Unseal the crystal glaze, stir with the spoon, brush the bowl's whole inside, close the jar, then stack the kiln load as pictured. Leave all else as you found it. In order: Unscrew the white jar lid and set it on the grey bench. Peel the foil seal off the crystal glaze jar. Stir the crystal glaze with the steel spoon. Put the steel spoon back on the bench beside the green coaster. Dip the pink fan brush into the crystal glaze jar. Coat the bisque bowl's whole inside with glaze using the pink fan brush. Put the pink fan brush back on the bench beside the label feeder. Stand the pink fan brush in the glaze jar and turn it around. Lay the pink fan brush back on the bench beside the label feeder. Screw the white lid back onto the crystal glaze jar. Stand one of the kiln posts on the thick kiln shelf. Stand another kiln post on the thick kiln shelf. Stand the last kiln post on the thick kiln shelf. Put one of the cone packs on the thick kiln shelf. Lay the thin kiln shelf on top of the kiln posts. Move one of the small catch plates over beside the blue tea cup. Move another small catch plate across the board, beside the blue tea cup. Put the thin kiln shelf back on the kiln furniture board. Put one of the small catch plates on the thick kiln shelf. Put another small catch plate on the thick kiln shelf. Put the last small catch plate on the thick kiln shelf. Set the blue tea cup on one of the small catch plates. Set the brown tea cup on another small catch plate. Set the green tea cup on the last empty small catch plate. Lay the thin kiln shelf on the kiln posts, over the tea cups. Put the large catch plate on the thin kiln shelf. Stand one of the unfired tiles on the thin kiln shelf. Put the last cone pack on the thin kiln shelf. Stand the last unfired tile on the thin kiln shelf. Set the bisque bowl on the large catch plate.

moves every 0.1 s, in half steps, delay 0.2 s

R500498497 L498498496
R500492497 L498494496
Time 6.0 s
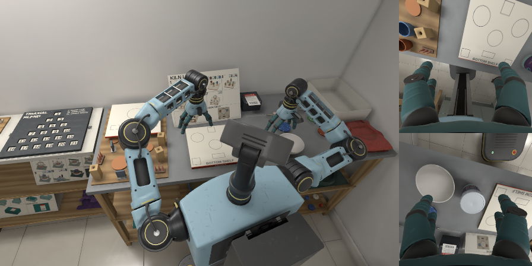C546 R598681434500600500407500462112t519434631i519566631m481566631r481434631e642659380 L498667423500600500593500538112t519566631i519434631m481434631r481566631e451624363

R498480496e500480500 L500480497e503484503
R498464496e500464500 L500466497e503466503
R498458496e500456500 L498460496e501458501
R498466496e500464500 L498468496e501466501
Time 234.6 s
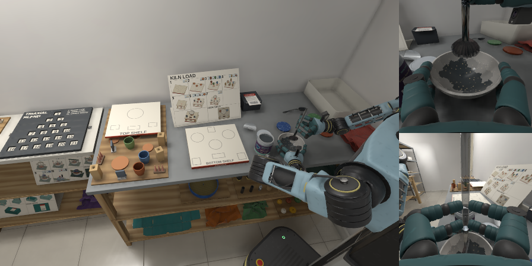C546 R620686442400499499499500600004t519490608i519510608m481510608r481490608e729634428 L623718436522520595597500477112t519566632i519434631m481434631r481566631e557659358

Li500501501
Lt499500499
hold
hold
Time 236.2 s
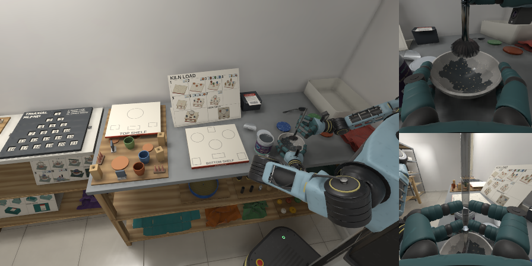C546 R620686442400499499499500600004t519490608i519510608m481510608r481490608e729634428 L623718436522521595597500477112t519566631i519434631m481434631r481566631e557659358

hold
Lt499499500
hold
Rt500505496m500492494r500509493
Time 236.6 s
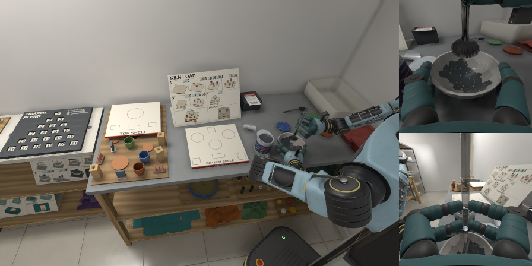C546 R620686442400499499499500600004t519490608i519510608m481510608r481490608e729634428 L623718436522520595597500477112t519566632i519434631m481434631r481566631e557659358

hold
hold
hold
hold
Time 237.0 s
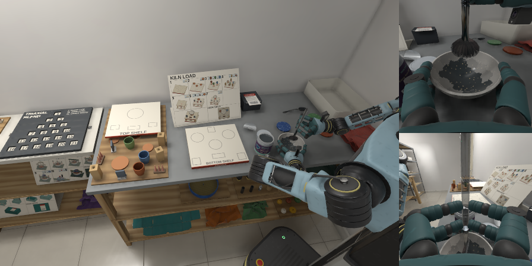C546 R621686442400499499499500600004t519490608i519510608m481510608r481490608e729634428 L623718436522520595597500477112t519566631i519434631m481434631r481566631e557659358

hold
hold
Lt499500500
hold
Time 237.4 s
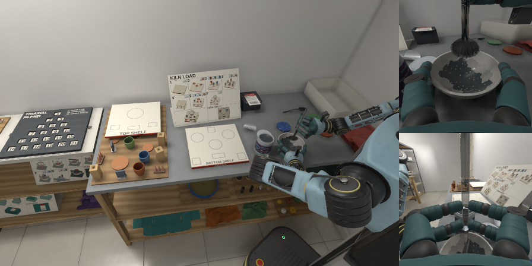C546 R620686442400499499499500600004t519490608i519510608m481510608r481490608e729634428 L623718436522520595597500477112t519566631i519434631m481434631r481566631e557659358

hold
Li500501500
hold
hold
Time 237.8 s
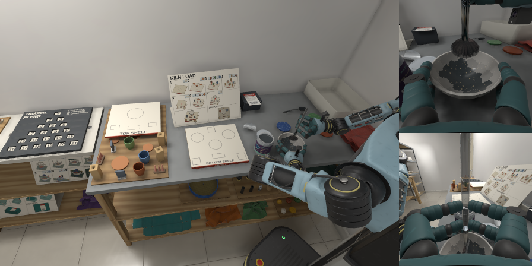C546 R620686442400499499499500600004t519490608i519510608m481510608r481490608e729634428 L623718436522520595597500477112t519566631i519434631m481434631r481566631e557659358

hold
Lt499500499
hold
hold
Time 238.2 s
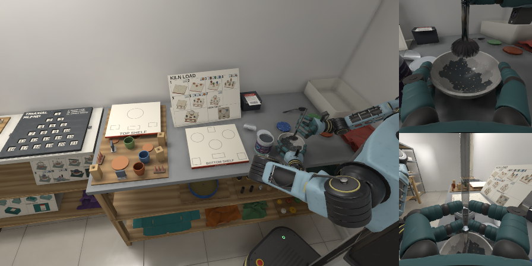C546 R620686443400499499499500600004t519490608i519510608m481510608r481490608e729634428 L623718436522520595597500477112t519566631i519434631m481434631r481566631e557659358

hold
hold
Lt499500501
Li500501501
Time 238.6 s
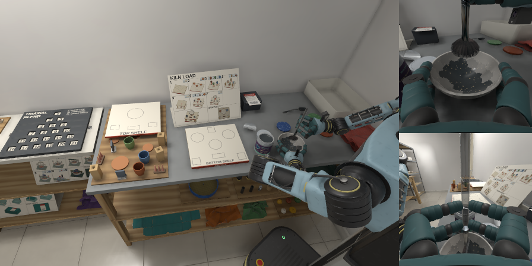C546 R620686443400499499499500600004t519490608i519510608m481510608r481490608e729634428 L623718436522521595597500477112t519566630i519434631m481434631r481566631e557659358

hold
hold
hold
hold
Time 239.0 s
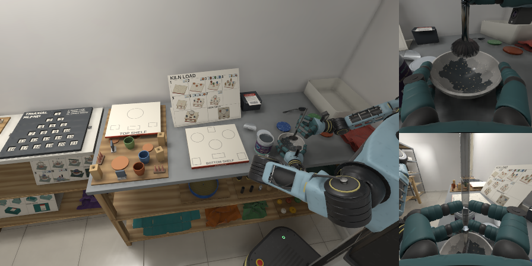C546 R620686442400499499499500600004t519490608i519510608m481510608r481490608e729634428 L623718436522520595597500477112t519566631i519434631m481434631r481566631e557659358

R484520488
R468540476
R459550468
R460546470
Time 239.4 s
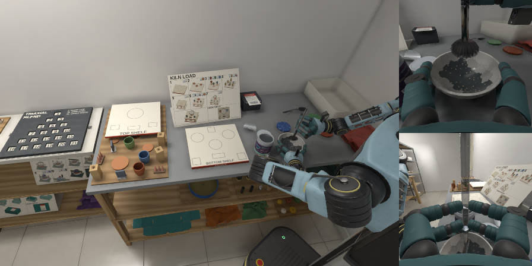C546 R619688442400499499499500600004t519490608i519510608m481510608r481490608e728639428 L623718436522521595597500477112t519566631i519434631m481434631r481566631e557659358

R467534486
R473522506 Li500501500
R486512528
R497504543
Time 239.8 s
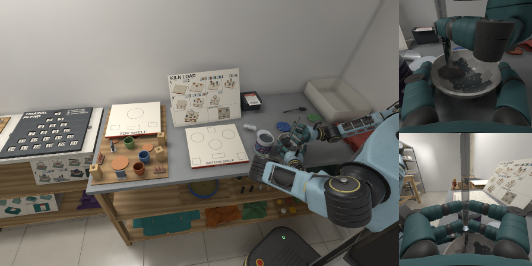C546 R612696438400498499499500600004t519490608i519510608m481510608r481490608e725649426 L623718436522521595597500477112t519566631i519434631m481434631r481566631e557659358

R507502549
R515500549
R525498544
R532496539
